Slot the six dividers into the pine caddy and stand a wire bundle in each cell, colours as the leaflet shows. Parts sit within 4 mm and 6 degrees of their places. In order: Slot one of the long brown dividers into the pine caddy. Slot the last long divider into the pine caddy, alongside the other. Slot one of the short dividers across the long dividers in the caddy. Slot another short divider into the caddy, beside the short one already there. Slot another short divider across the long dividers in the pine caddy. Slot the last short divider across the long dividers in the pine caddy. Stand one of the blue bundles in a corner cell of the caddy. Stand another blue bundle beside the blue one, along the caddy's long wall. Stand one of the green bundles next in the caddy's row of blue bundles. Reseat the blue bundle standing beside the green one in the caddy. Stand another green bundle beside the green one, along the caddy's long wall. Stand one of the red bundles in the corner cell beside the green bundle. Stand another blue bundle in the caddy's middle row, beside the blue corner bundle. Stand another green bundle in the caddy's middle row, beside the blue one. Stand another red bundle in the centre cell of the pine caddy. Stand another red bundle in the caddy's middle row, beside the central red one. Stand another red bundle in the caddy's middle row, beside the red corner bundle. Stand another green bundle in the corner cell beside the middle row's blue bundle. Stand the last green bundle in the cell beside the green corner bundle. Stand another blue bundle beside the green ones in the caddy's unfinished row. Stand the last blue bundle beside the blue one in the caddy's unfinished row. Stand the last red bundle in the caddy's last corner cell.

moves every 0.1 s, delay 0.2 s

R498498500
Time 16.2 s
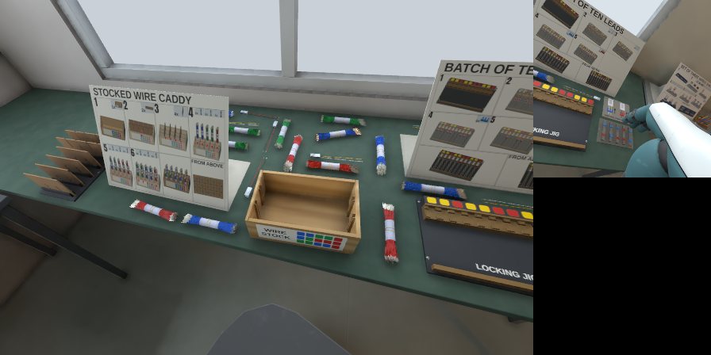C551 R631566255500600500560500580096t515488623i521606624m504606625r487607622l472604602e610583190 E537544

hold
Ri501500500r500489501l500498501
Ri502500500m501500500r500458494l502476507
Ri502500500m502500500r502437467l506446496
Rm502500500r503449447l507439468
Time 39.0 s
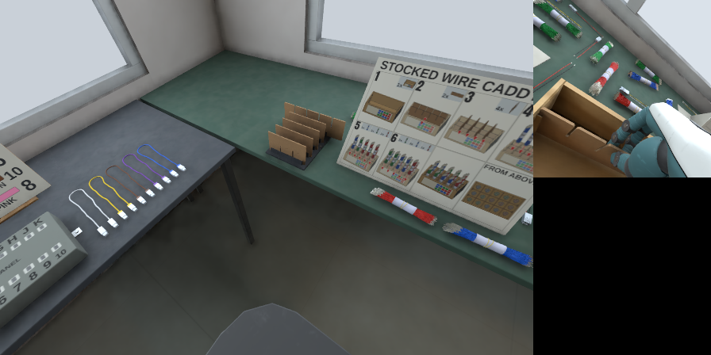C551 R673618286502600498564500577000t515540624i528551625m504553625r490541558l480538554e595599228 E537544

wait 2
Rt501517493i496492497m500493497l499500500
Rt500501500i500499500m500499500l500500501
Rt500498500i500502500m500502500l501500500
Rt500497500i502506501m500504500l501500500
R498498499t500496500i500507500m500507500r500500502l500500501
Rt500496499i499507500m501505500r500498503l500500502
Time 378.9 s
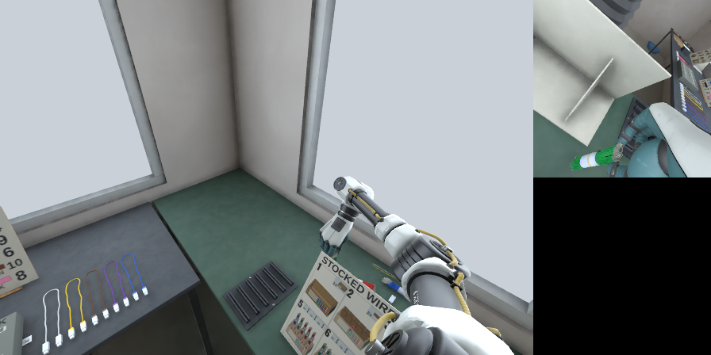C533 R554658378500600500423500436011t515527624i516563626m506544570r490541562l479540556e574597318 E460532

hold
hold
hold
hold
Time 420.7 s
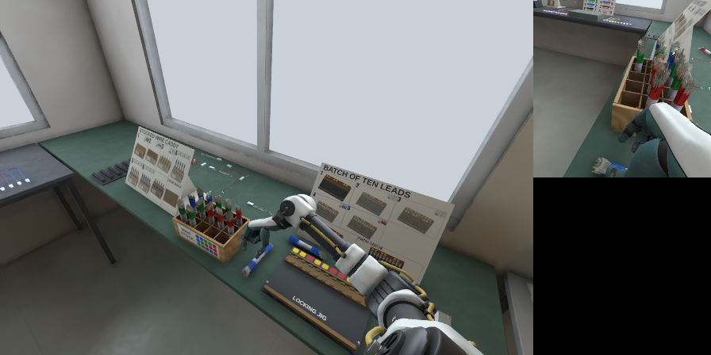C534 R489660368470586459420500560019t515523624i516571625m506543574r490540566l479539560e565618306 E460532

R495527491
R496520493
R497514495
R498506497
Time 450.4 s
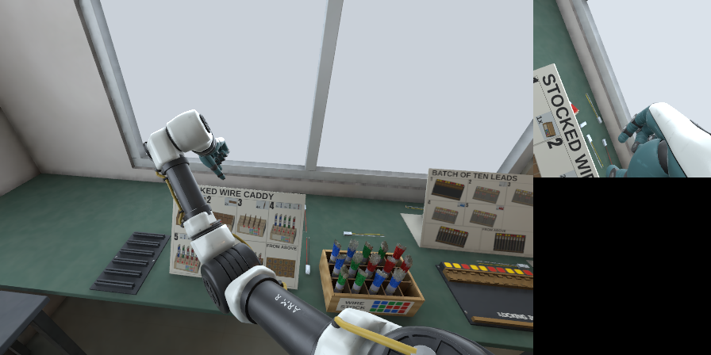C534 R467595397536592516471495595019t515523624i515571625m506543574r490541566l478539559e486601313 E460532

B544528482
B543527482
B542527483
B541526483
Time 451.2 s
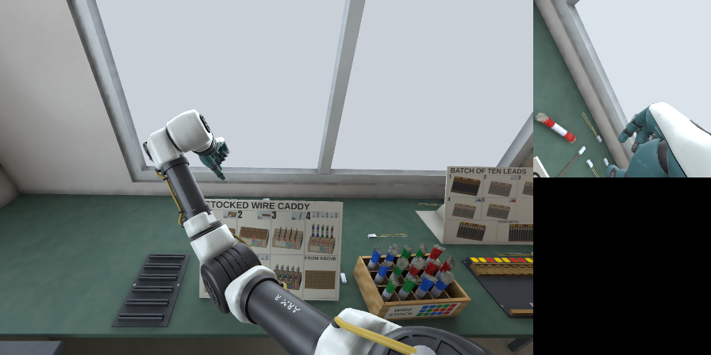C534 R467595397536592516471495595019t515523624i515571625m506543574r490541566l478539559e484601314 E460532

B532521487
B531520487
B529519488
B528518489
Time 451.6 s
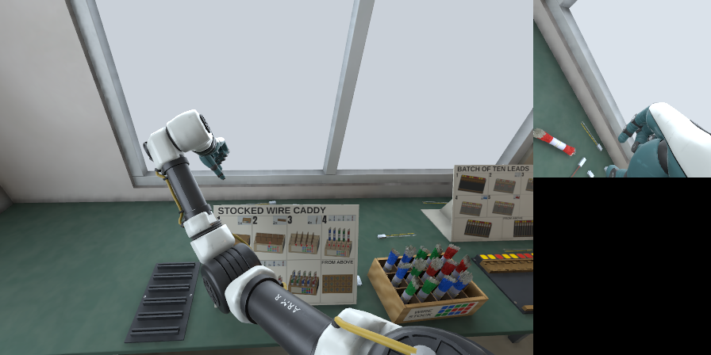C534 R467595397536592516471495595019t515523624i515571625m506543574r490541566l478539559e486601313 E460532

B526516490
B524515490
B521514491
B519513492
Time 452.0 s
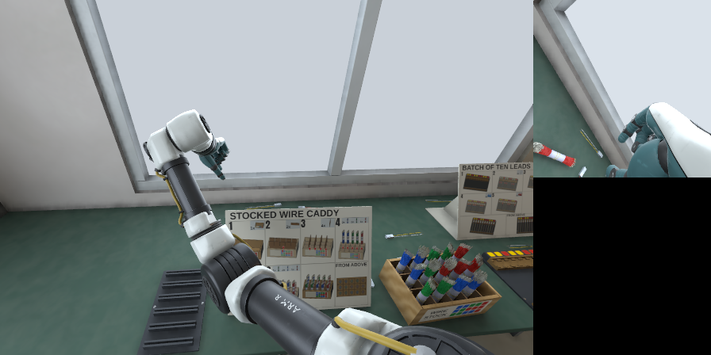C534 R467595397536592516471495595019t515523624i515571625m506543574r490541566l478539559e485601313 E460532

B518512493
B516510494
B513508495
B510507495
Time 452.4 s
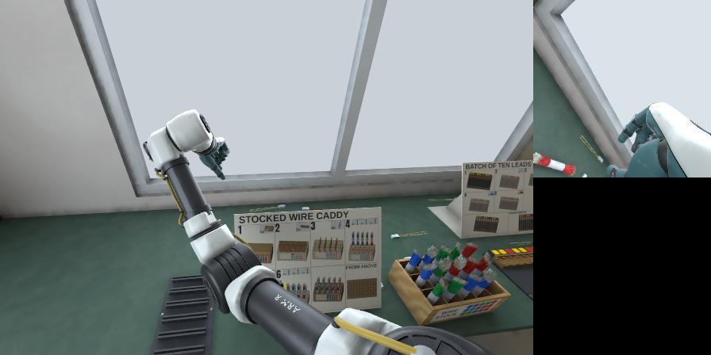C534 R467595397536592516471495595019t515523624i515571625m506543574r490541566l478539559e486601313 E460532

B509506496
B507504497
B504503498
hold
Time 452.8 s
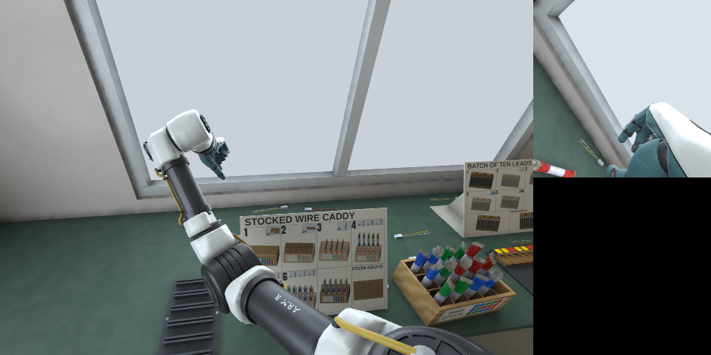C534 R467595396536592516471495595019t515523624i515571625m506543574r490541566l478539559e486601313 E460532

hold
hold
hold
hold
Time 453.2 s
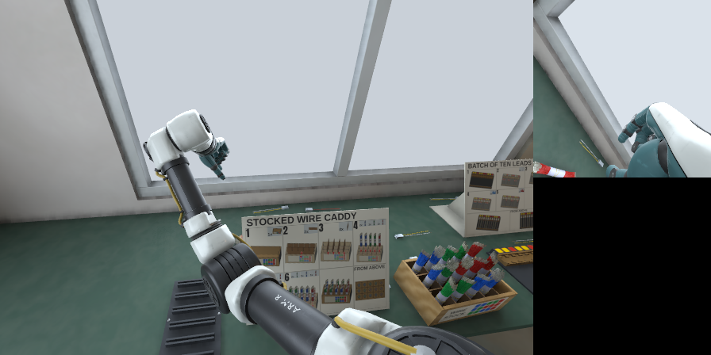C534 R467595397536592516471495595019t515523624i515571625m506543574r490541566l478539559e486601313 E460532

hold
hold
hold
R500500498
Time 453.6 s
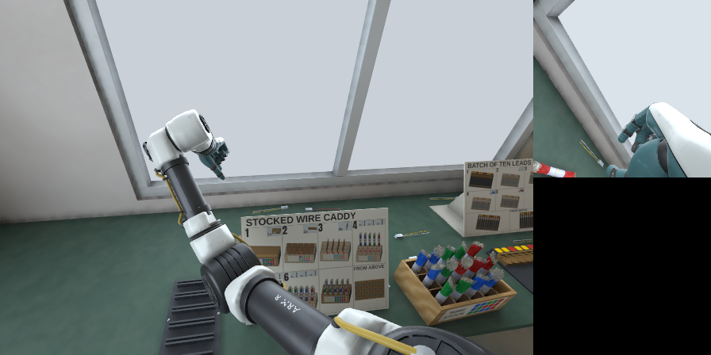C534 R466595397536592516471495595019t515523624i515571625m506543574r490541566l478539559e486601313 E460532

R501509498500500498500
R501520498500500496500
R502534498501500494500
R502544497501500492500
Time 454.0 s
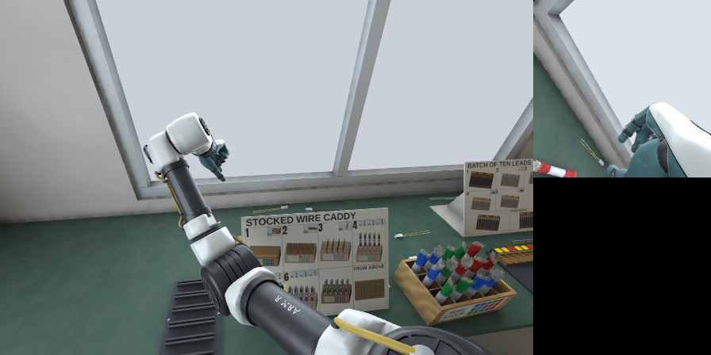C534 R467599396538591516470496595019t515523624i515571625m506543574r490541566l478539559e486603312 E460532

R503552496501499491500
R504555495502498490500
R506556494502496490500
R506555493502495490500
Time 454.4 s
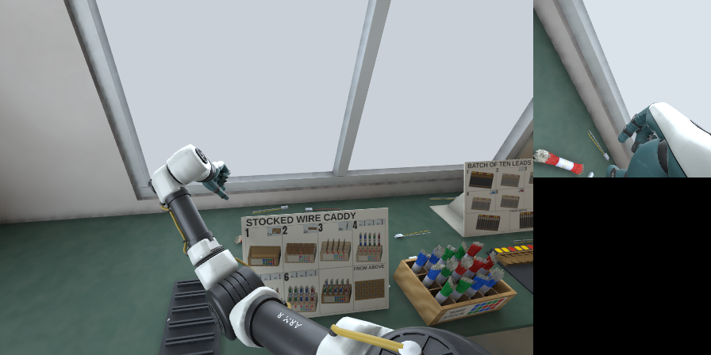C534 R469620396549585518469498595019t515523624i515571625m506543574r490541566l478539559e489614304 E460532

R506556492502494490500
R506555492503493491500
R506549493503492492500
R506543495503492494500
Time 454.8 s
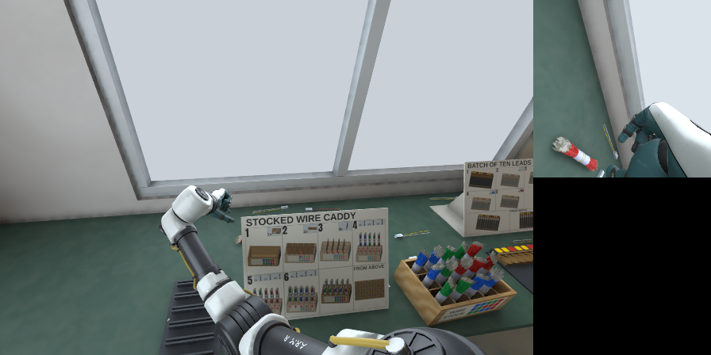C534 R472646393559576526460500592019t515523624i515571625m506543574r490541566l478539559e495624296 E460532

R506534497503493495500
R505525498502494496500
R503513498501496498500
R501503499
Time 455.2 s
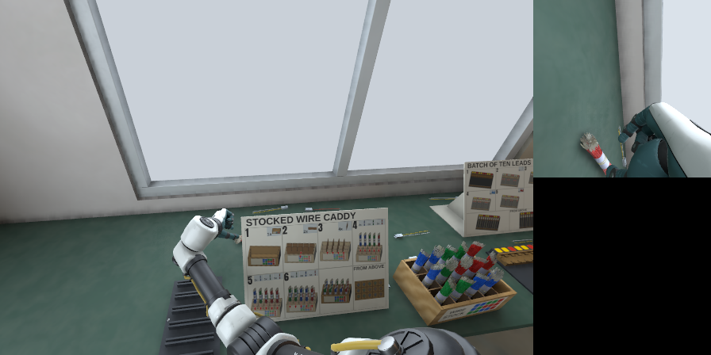C534 R474658393562572533452501588019t515523624i515571625m506543574r490541566l478539559e500629291 E460532

hold
hold
hold
R500506502
R501515505501499500500
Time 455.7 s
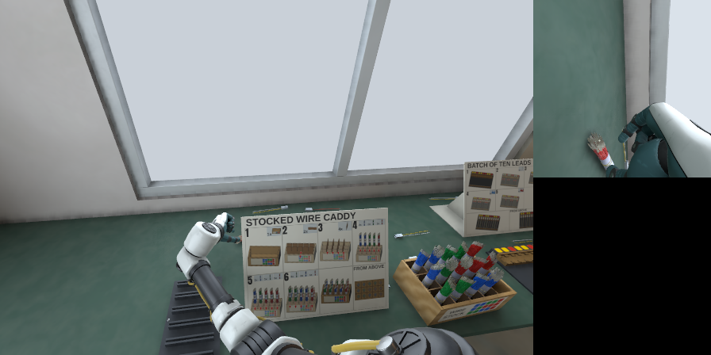C534 R474659393561571534451501587019t515523624i515571625m506543574r490541566l478539559e501630290 E460532

R502522508
R504523509
R504519508
R503513506
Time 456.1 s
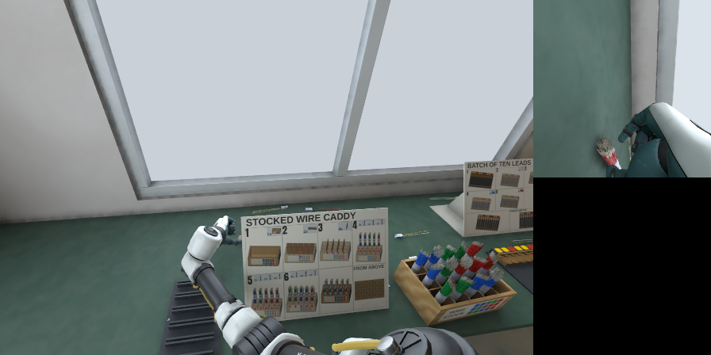C534 R475669397561571535450500587019t515523624i515571625m506543574r490541566l478539559e501629293 E460532

hold
R500500500
hold
hold
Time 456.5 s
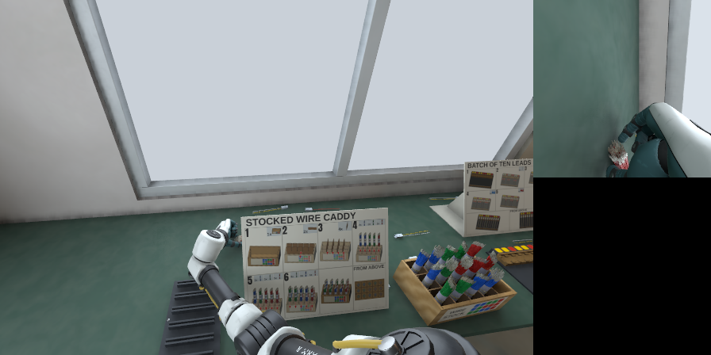C534 R475672398561571535450500587019t515523624i515571625m506543574r490541566l478539559e502628295 E460532

Rt500505500i499495500
hold
Ri500495500
Rt500504500i500494500
hold
Rt501500500i500498500
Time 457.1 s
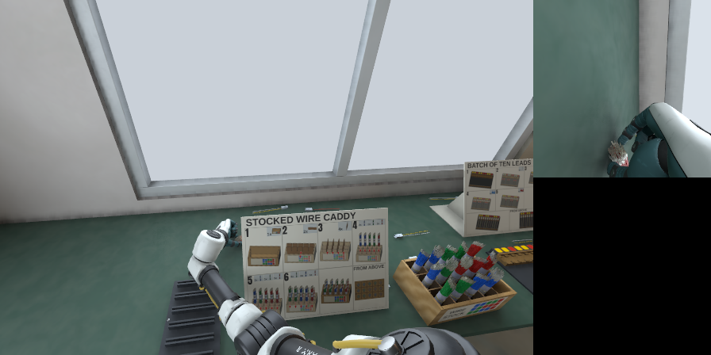C534 R475672398561571535450500587013t515527624i515567626m506543574r490541566l478539559e502628295 E460532

Rt501503499i501497499m500500498r500500499l501500499
Rm500500497r500500498l501500498
Rt500506499i501495499r500500497l500500497
Rm500500497
Rt500505499r499500498
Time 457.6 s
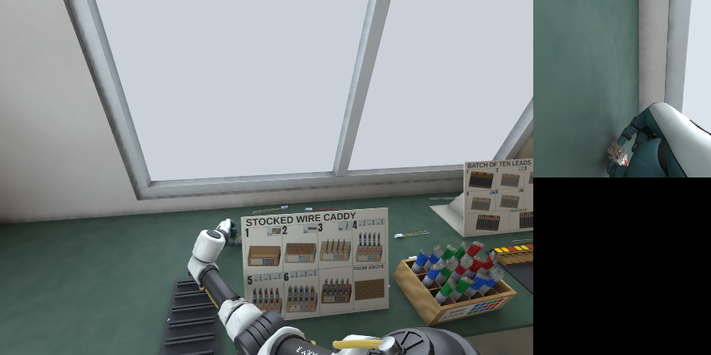C534 R476672398561571535450500587011t515528624i515565626m506543572r491541564l479540558e502628295 E460532

Ri500495499
hold
R500497499
R500489499
R500478499
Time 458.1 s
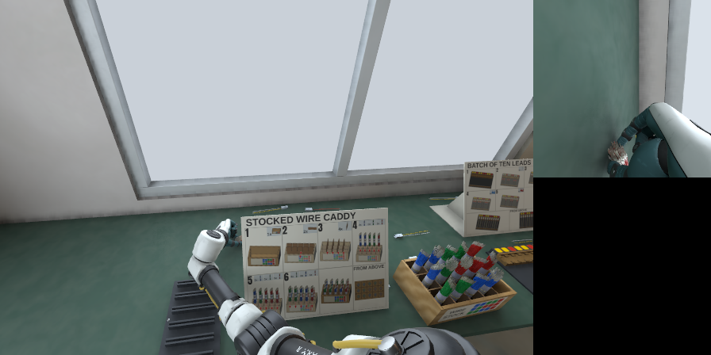C534 R476672398561571535450500587011t515528624i515565626m506543570r490540562l478539556e502628295 E460532

R499466498499499501500
R499457498498499503500
R499449498497500506500
R500447499495500509500
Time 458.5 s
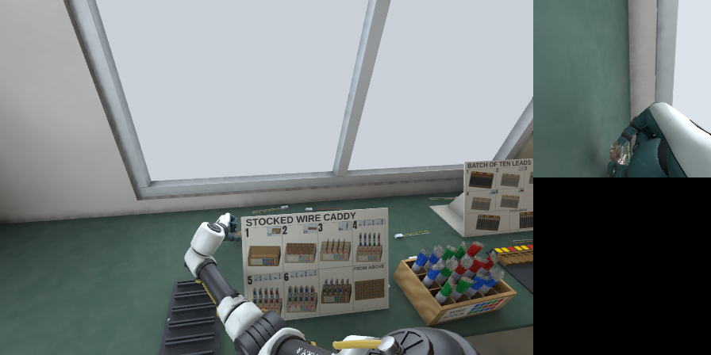C534 R475660398559573535449500586011t515528624i515565626m506543570r490540562l478539556e502628294 E460532

R500451499492500512500
R500459499491499514500
R500466499491499516500
R501471500491500516500
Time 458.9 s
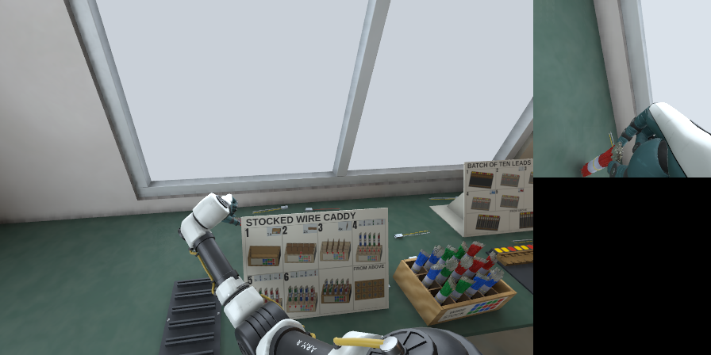C534 R475642398546584528449500586011t515528624i515565626m506543570r490540562l478539556e502626299 E460532

R501475500490500516500
R501478499490500516500
R501480499490499515500
R502482499491499515500
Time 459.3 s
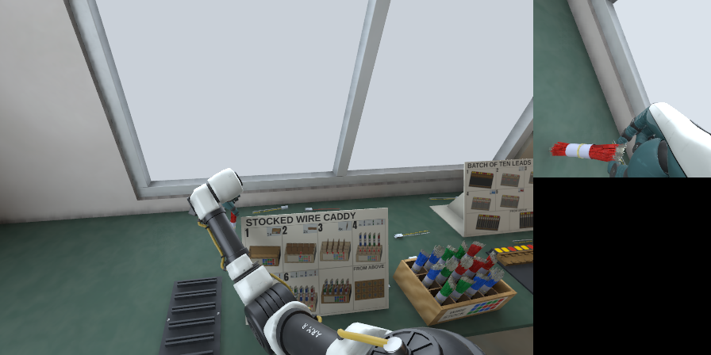C534 R474631397523596514448500585011t515528624i515565626m506543570r490540562l478539556e507622307 E460532

R501484500492500514500
R501487499493500512500
R501490499494500509500
R501492499495500507500
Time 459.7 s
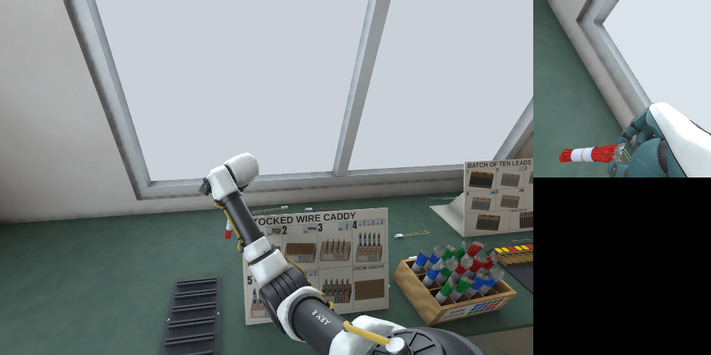C534 R474627397507600504447500585011t515528624i515565626m506543570r490540562l478539556e514619314 E460532

hold
R500497499499500502500
hold
hold
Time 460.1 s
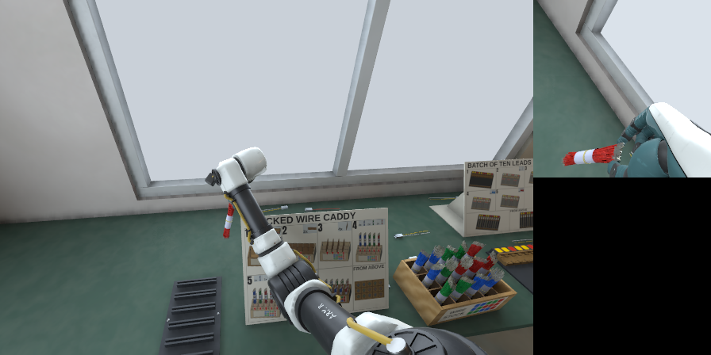C534 R474625397500600500447500585011t515528624i515565626m506543570r490540562l478539556e517617316 E460532

hold
R505491502500497498500t501509498i502491497l501500499
R511484506499493496500t501514496i502485495m500501498r500501498l501501498
R519476510497489495500t502518495i503482494m500500497r500501497
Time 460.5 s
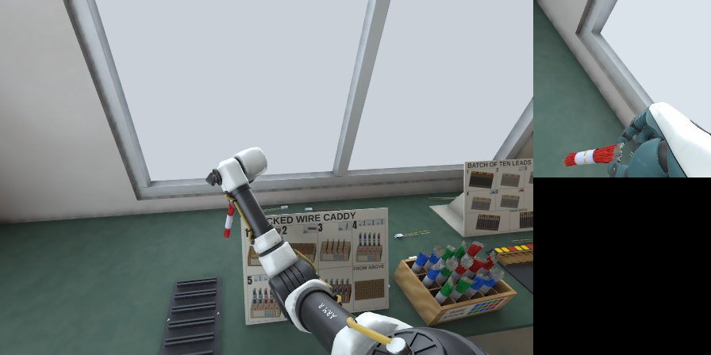C534 R475624398502600499445501584010t515528624i516564625m506543569r490540562l479540556e518617316 E460532

R524471513496486495500m500500497l500501498
R529464514496483495500m500500497r500501497l500501498
R532461513496482496500m500500497l500501498
R534459512497481498500r500501498l500501498
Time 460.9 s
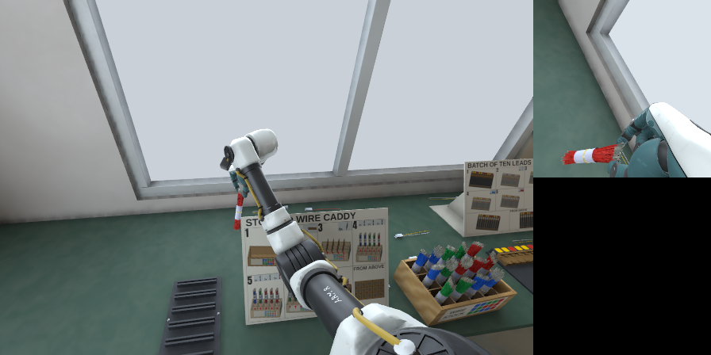C534 R486612403509599495429510570010t515529624i516564625m507544566r490542558l478541553e522605326 E460532

R536458510498480501500m500501498r500501498
R536458508499481503500
R536459507500482505500
R531464504502484506500
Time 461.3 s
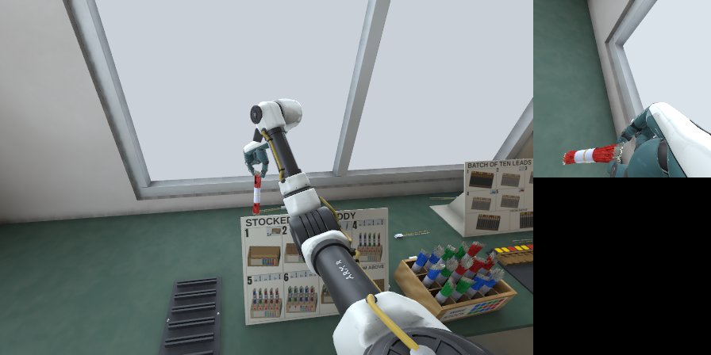C534 R499598408510599495415511551010t515529624i516564625m507545563r490543556l478542552e529589334 E460532

R527468502503486506500
R521474501502489505500
R516480500502492504500
R508489499501496503500
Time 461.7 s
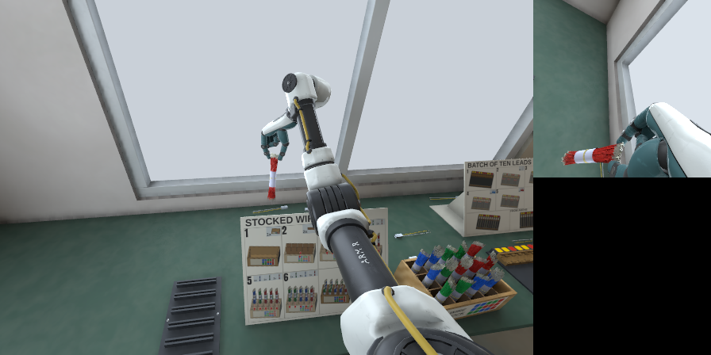C534 R510585410503600499405503532010t515529624i516564625m507545563r490543556l478542552e535577338 E460532

hold
R500498498
hold
hold
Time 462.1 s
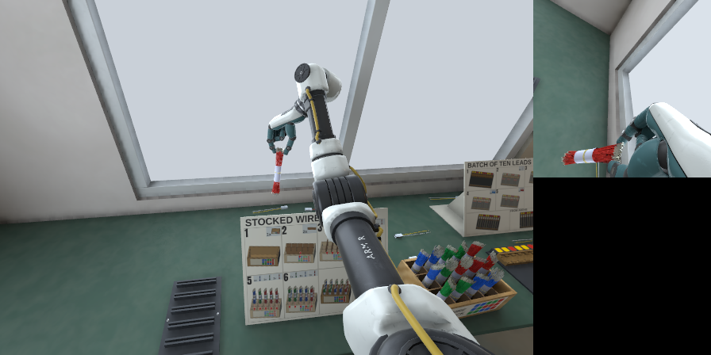C534 R512583410500600500404500529010t515529624i516564625m507545563r490543556l478542552e537575338 E460532

hold
hold
R500498497
hold
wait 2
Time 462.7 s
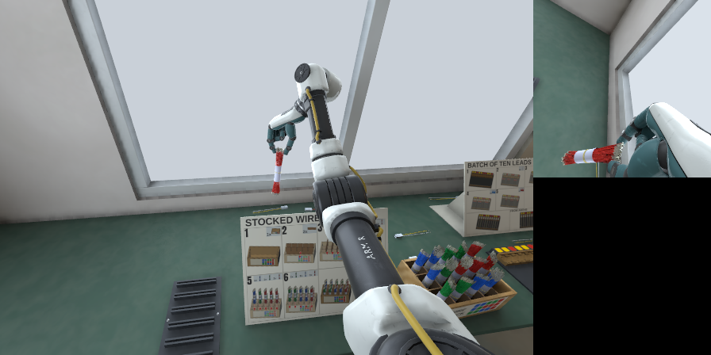C534 R512583410500600500404500529010t515529624i516564625m507545563r490543556l478542552e537575338 E460532

B499499498
B496496492
B491492484
B485487476
B480483468
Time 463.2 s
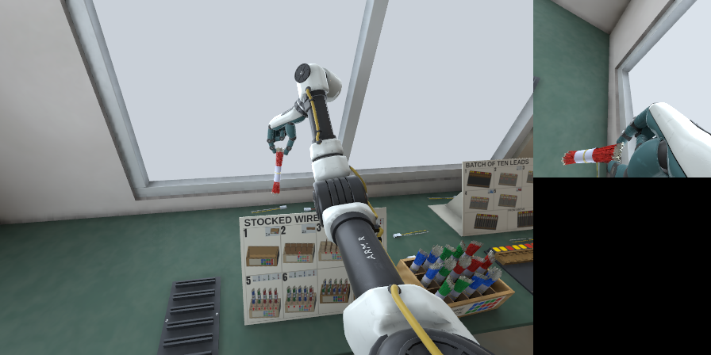C534 R513583410500600500404500529010t515529624i516564625m507545563r490543556l478542552e539575338 E460532

B477479461
B473477455
Rt503518495l500500499 B470475450
B468473446
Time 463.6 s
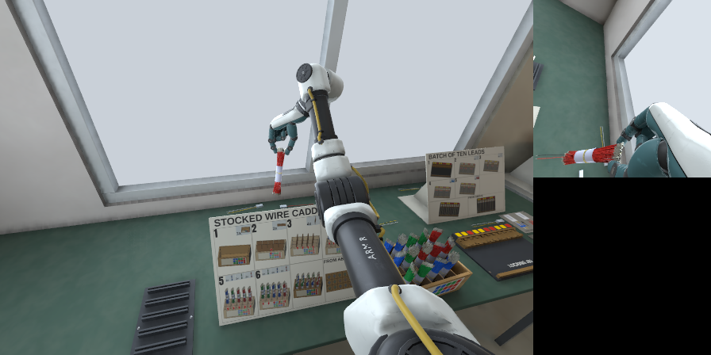C534 R513583410500600500404500529010t515529624i516564625m507545563r490543556l478542552e542575337 E460532

B467471444
B466471443
B465471443
B466472444
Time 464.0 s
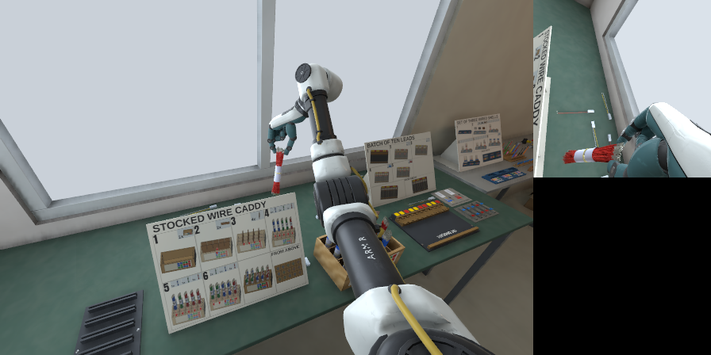C534 R512583410500600500404500529010t516529624i516564625m507545563r490543556l478542551e537575337 E460532

B469474448
B472476452
B475478457
B479482464
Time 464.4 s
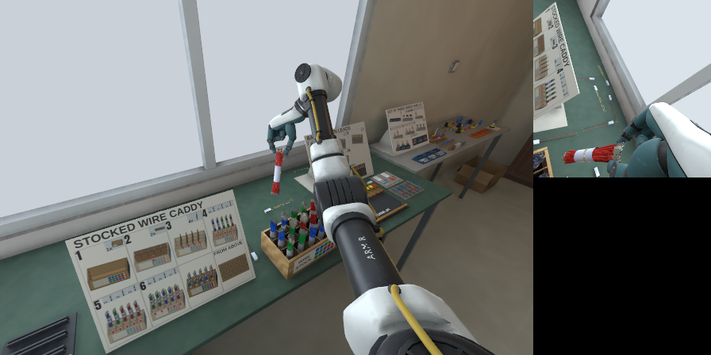C534 R511583410500600500404500529010t516529624i516564625m507545563r490543556l478542551e536576338 E460532

B483485471
B487489479
B493494488
hold
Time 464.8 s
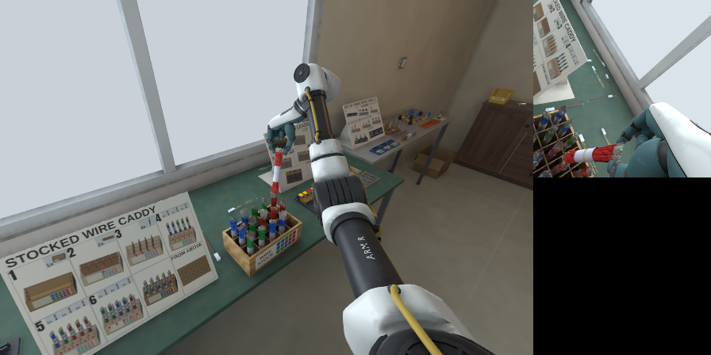C534 R511583410500600500404500529010t516529624i516564625m507545563r490543556l478542551e537575338 E460532

hold
R497499499500500499500
hold
R503498498
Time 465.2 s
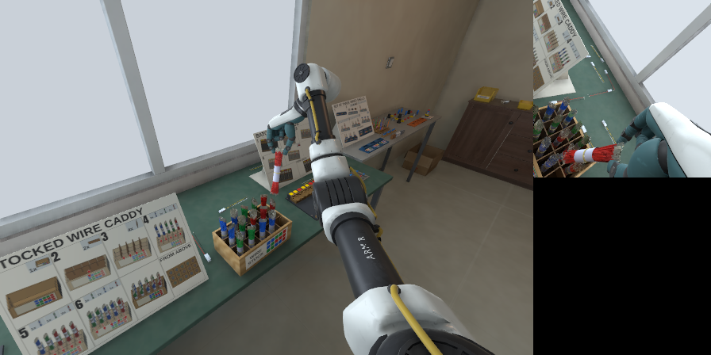C534 R511583410500600500404500529010t516529624i516564625m507545563r490543556l478542551e537576338 E460532

hold
hold
hold
hold
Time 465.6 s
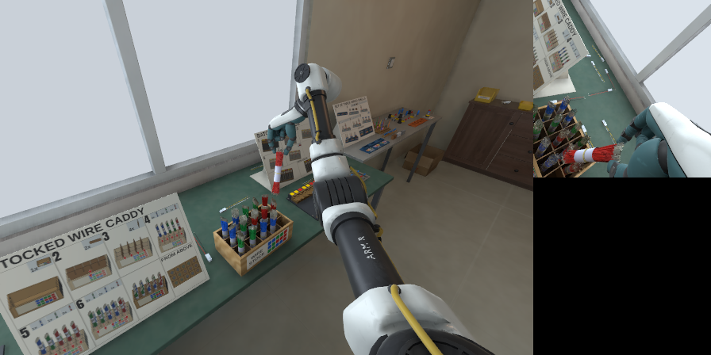C534 R512583410500600500404500529010t516529624i516564625m507545563r490543556l478542551e537575338 E460532

hold
R504505495
R509512492
R512519489
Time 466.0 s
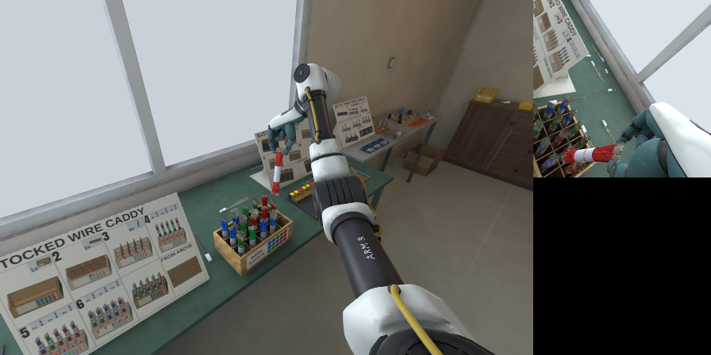C534 R512583410500600500404500529010t516529624i516564625m507545563r490543556l478542551e538576338 E460532

R512520486
R509519486500500501500
R505515488
R502509492
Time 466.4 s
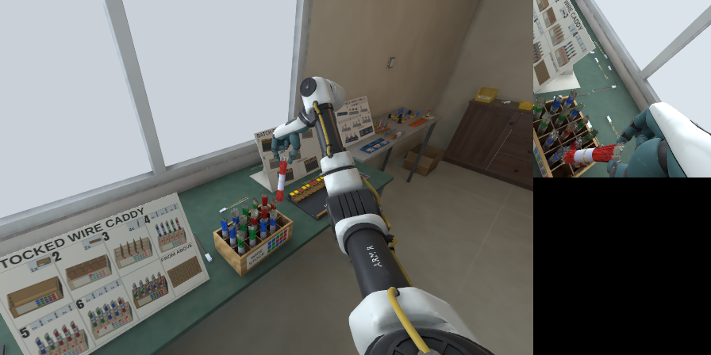C534 R516592406501600500404501529010t516529624i516564625m507545563r490543556l478542551e550585333 E460532

hold
hold
hold
hold
